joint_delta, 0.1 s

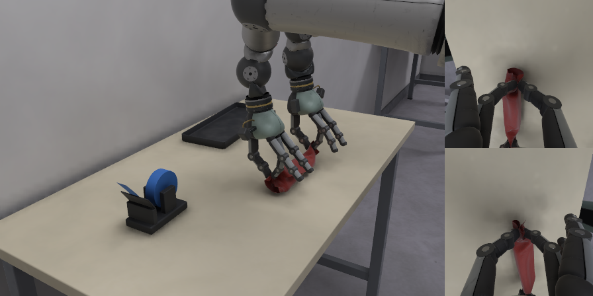R joints 98 8 -120 67 -74 26 -39, 574 -93 51, -19 -4 -98, -97 -12 20, 0, tips 0 -7 145, 23 82 144, 0 11 148, -23 78 145. L joints 97 16 -116 78 -72 22 -21, 548 109 51, -20 -3 -98, 97 14 -20, 0, tips 0 7 145, 23 -87 142, 0 -10 148, -23 -89 140. Torso joints 710. Base. Camera -31 864 510, 64 -66 -39, -72 -69 -2

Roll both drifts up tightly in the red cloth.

R496541519579533428548500t500516491i500500500m500472485r500500500 L494531511583526420555500t500483491i500498499m500529484r500500500 B500500500
